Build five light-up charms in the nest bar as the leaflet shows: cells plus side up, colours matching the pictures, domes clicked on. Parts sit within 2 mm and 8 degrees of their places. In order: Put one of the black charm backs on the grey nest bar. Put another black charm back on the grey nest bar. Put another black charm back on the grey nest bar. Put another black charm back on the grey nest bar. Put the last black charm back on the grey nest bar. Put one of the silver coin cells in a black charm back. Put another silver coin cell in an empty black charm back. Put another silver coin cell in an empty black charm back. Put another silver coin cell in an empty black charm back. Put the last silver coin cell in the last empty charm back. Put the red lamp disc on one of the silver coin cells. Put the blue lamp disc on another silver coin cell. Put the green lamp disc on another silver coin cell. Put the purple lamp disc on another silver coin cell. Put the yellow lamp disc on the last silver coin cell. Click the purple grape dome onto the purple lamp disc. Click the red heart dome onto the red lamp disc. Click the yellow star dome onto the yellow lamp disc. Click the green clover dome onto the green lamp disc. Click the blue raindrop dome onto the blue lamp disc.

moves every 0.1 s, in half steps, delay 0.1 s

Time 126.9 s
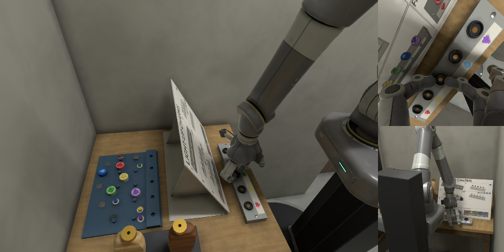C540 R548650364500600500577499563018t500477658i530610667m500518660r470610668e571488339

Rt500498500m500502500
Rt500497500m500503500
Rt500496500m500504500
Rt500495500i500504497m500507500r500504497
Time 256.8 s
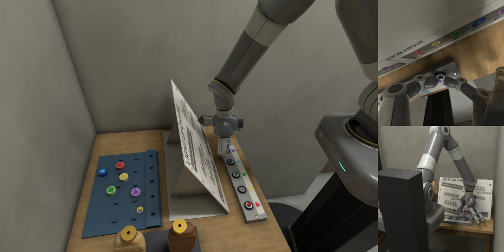C540 R542648394518598498534496594012t500481658i530623658m500516660r470623658e561495357

R500488500r500501499
R498476499
R492464492500496500500
R483454482502492501500
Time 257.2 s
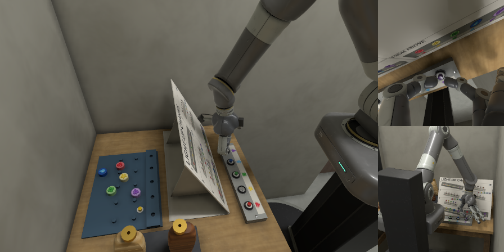C540 R542645394518598498534496594012t500481658i530625657m500516660r470624657e563493356

R473440474502490501500
R465426468502488501500
R458418465503484503500
R453414460503482503500
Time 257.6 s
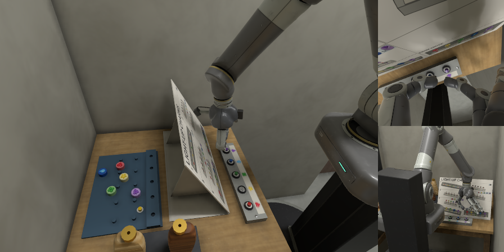C540 R535630388516599501525495597012t500481658i530625657m500516660r470625657e575484348

R450414459505482503500
R448414457505482503500
R446416458503480503500
R444418458503480503500
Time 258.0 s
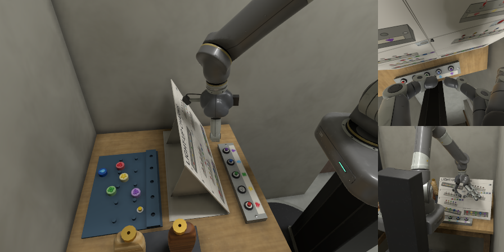C540 R525613380512599506513493599012t500481658i530625657m500516660r470625657e584479345

R440420457503480503500
R435424455503480503500
R431430454503480505500
R428438450501480506500
